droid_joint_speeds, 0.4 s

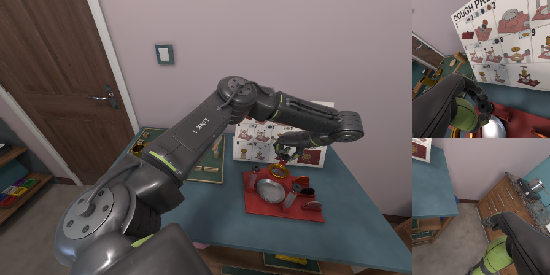R joints 61 69 -34 128 -110 95 -133, 423 -297 251, 0 0 -100, 100 0 0, 96, tips 15 -12 123, 21 106 124, 4 106 125, -13 107 122, -28 104 102. L joints 103 17 -115 69 84 -102 135, 575 204 153, 0 0 -100, -4 -100 0, 18, tips 15 -30 124, 24 -64 126, 6 -62 124, -10 -40 63, -21 -39 56. Torso joints 411. Base. Head 51 38. Camera 78 65 573, 50 61 -62, 77 -63 0

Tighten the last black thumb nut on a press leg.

[-0.01, 0.01, 0.00, 0.00, 0.00, -0.01, 0.00, 0.00, 0.000, 0.000, 0.000, 0.000, 0.000, 0.000, 0.000, 0.000, 0.000, 0.000, 0.000, 0.000, 0.000, 0.000, 0.000, 0.20, 0.63, -0.08, 1.03, -0.69, 0.98, -1.27, 0.97, -0.002, 0.001, -0.001, 0.000, 0.000, 0.000, 0.000, 0.000, 0.000, 0.000, 0.000, -0.011, -0.001, -0.001, -0.006, 0.003, 0.000, 0.000, 0.000, 0.00, 0.00]
